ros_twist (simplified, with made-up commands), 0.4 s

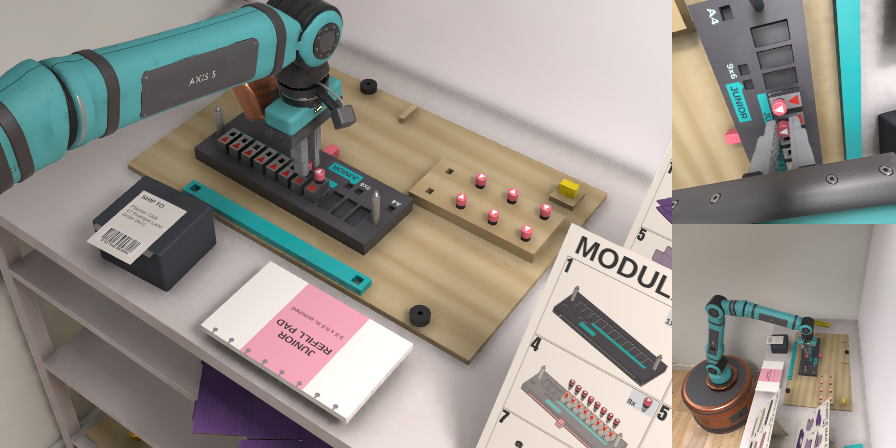R 778 -113 898, 0 -1 -100, -100 8 0, 14. Camera -61 -721 1820, 59 39 -71, 55 -84 -1

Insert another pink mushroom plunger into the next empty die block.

twist: {linear: {x: 0.001, y: -0.001, z: -0.008}, angular: {x: 0.00, y: 0.00, z: 0.00}}
gripper: {position: 0.009}
